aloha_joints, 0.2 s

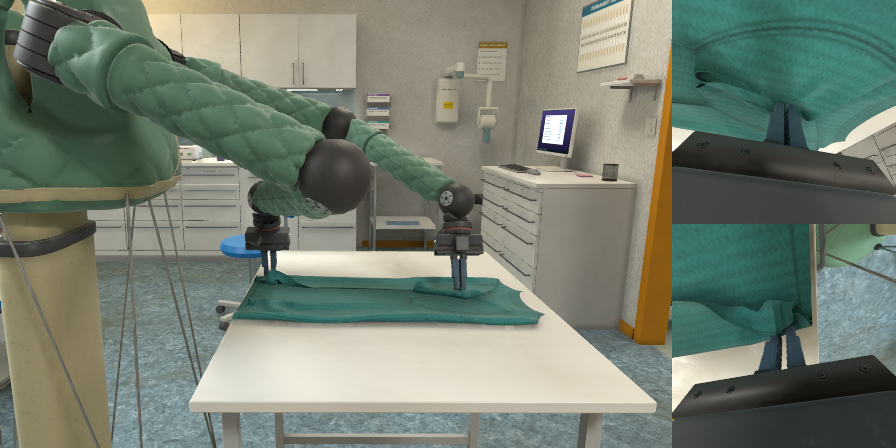R joints 68 19 -112 126 49 -69 26, 386 118 834, 0 22 -98, -100 0 0, 8. L joints 75 25 -101 77 95 -52 -42, 862 -6 837, 0 -37 -93, 100 0 0, 4. Torso joints 807. Base. Camera 562 -1174 1228, 0 98 -20, 100 0 0
[1.308, 0.428, -1.771, 1.344, 1.650, -0.915, -0.725, 0.03, 1.182, 0.334, -1.959, 2.200, 0.857, -1.208, 0.451, 0.07, 0.807, 0.000, 0.000, 0.000]

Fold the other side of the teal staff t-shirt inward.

[1.352, 0.383, -1.821, 1.338, 1.592, -0.983, -0.637, 0.00, 1.179, 0.355, -1.965, 2.210, 0.844, -1.198, 0.445, 0.08, 0.807, 0.000, 0.000, 0.000]
